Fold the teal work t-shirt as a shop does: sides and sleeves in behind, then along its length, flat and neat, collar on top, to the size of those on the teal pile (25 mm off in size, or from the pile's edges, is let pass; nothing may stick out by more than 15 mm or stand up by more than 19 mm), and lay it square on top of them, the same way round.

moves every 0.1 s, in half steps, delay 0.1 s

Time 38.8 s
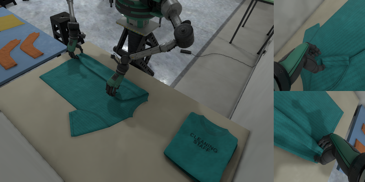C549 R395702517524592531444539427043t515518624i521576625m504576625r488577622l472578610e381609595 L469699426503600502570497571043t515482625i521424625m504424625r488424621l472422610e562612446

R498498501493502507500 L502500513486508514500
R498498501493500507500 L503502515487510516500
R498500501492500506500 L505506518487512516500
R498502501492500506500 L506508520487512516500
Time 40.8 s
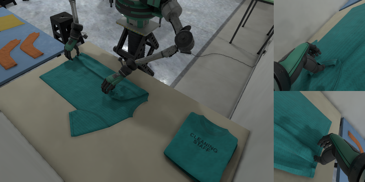C549 R387703510505600506439508421043t515518624i521576625m504576625r488577622l472578610e383611600 L458703430472594482579534551043t515482625i521424625m504424625r488424621l472422610e564622450

R487498484496500505500 L477498491
R486498486495500503500 L479498490
R486498486495500503500 L477500491
R486498486 L477500491
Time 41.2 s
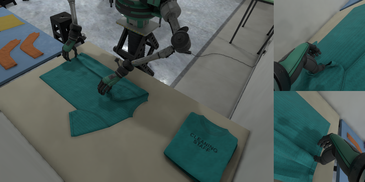C549 R383703507503600503439504421043t515518624i521576625m504576625r488577622l472578610e383611598 L453703428472594482579534551043t515482625i521424625m504424625r488424621l472422610e560623449

R487498484497500502500 L477498491
R487498484497500502500 L479498490
R487498484497500502500e497496488 L480498492
R486498486 L483498489
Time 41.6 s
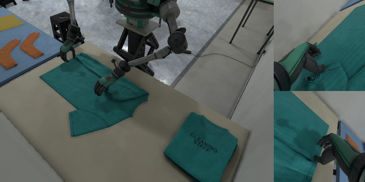C549 R380703504501600501439501421043t515518624i521576625m504576625r488577622l472578610e382612596 L448703426472594482579534551043t515482625i521424625m504424625r488424621l472422610e555624448

R487496484 L483498489
R487496484 L485496488
R486492483 L485492488501498497500
R486490483 L487488487502496496500
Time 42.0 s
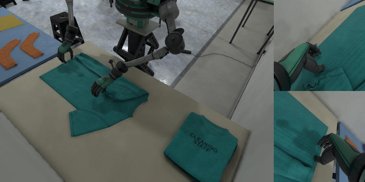C549 R377702500500600500439500421043t515518624i521576625m504576625r488577622l472578610e382612593 L445703423472594482579534551043t515482625i521424625m504424625r488424621l472422610e552624447

R486486483 L484484487504494495500
R488482482 L484482487504492492500
R486480483 L485478488504490492500e472472487
R486480483 L488476489504490492500
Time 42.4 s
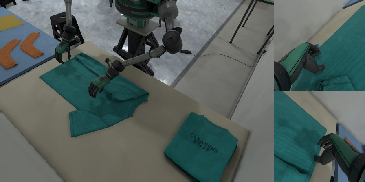C549 R375699496501600500439501421043t515518624i521576625m504576625r488577622l472578610e381611591 L442700420476596483578529555043t515482625i521424625m504424625r488424621l472422610e547621445

R486480483 L489476488506490491500
R486480483 L488476489508490490500
R486478483 L488474486506490491500
R489478483 L489476488507490493500
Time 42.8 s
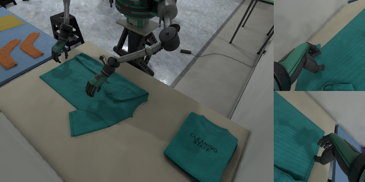C549 R371695492501600500439500421043t515518624i521576625m504576625r488577622l472578610e381610589 L439695418483598486575522562043t515482625i521424625m504424625r488424621l472422610e542615443

L494486494504494495500
R497496499
hold
L500498500
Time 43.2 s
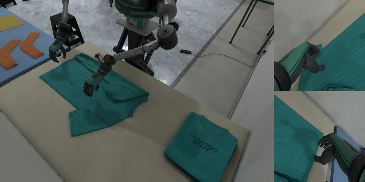C549 R370693490501600500439501421043t515518624i521576625m504576625r488577622l472578610e380609588 L438692416488599488573517566043t515482625i521424625m504424625r488424621l472422610e539613442

R501500502t500503500i500498500m500497500r500496500l500499500 L503500501t500495500i500502500m500502500r500502500l501501500
R508500509t500508500i500492500m500491500r500491500l500493500 L512500504502498499500t500489500i500508500m500508500r500508500l501507500
R516500516502500499500t500512500i500488500m500488500r500487499l500489500 L522500507503496498500t500486500i500511500m500512500r500512500l500510500
R519500521t500511500i500488500m500489500r500489499l500489500 L527498511503496498500t500492500i500511500m500512500r500512500l500510499
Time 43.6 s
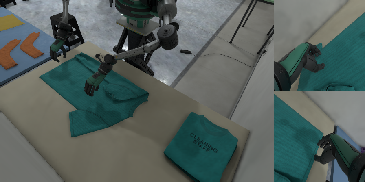C549 R371693492501600500439501421033t515523624i521571625m504570626r488571622l472574610e380609589 L439692417488599489572516567031t515475625i521429625m504429625r488429621l473426610e540613442

R520500523502500499500t500508500i500495500m500494500r500494500l500495500 L531500513503496498500t500495500i500505500m500505500r500505500l500504499
R523502523503500498500t500502500i500496500m500497500r500497500l500495500 L532502512502496496500i500504500m500504500r500503500l500505500
R523502523503500498500t500502500 L531502510504498495500t501493498i500502499m500501499
R521502524503500498500t500503499i500496499m500498499 L531502510505496497500t500499500i500502500m500502500l500501500
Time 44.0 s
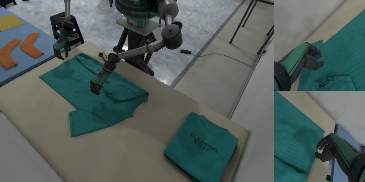C549 R375693496501600502439502421016t515532624i521563625m504562626r488562622l472566610e381608592 L445692419490599490571514569017t515469625i521437625m504437625r488437621l472433609e545612442

R521502524t500500501i500499500m500499500 L532502512503496498500l500501500e522490500
R524504525503500498500t500502499i500498499m500499499 L535504513502496496500
R524504525t501507498i500496499m500498499 L534502511504496495500
R524504525503500498500t500500501i500501500m500501500 L534504511505496497500
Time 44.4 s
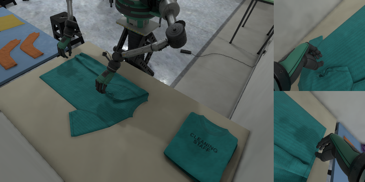C549 R380694502503600504438505421012t515533624i521559625m504560625r488562622l472564610e381608596 L453693422494600493569510572014t515468625i521439625m504439625r488438621l472436609e550611443

R524504525502500496500t500498501 L534504511503496498500
R524504525502500496500t499496501 L533506509503496498500
R524506525503500498500 L533506509504496495500
R525508527503500498500 L533508509504494495500
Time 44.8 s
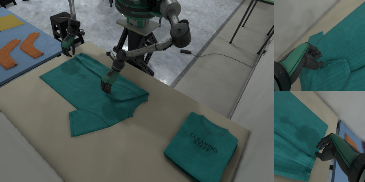C549 R385694507505600506439508421013t515533624i521561625m504561625r488562622l472564610e382608600 L461694425495600496567506574014t515468625i521439625m504439625r488438621l472436609e556610444

R525508527503500498500 L534512508503494498500
R525508527503500498500 L536514510503494498500
R528510527505500497500 L536516507503494498500
R527514525 L533518507503496498500
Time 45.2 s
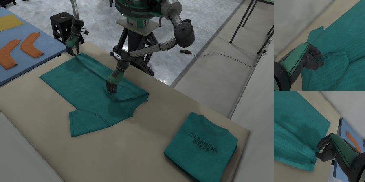C549 R391696513506599508439511422013t515533624i521561625m504561625r488562622l472564610e383608603 L468696427498600498563503577014t515468625i521439625m504439625r488438621l472436609e561610445

R523514523503500498500 L529520507502496496500
R517514518 L522520504502496496500
R512514514 L516518502
R508514509 L508518497
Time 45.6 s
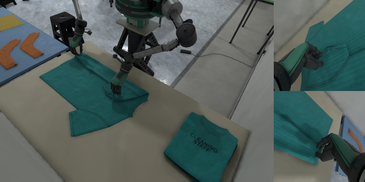C549 R395700518508599510439513422013t515533624i521561625m504561625r488562622l472564610e384608605 L474701428500600500561500579014t515468625i521439625m504439625r488438621l472436609e564611446

R505514504 L501518494
R502514503502498499500 L497518495
R501512502 L496514493e488502496
R500510500500500500500 L494508492e489498495
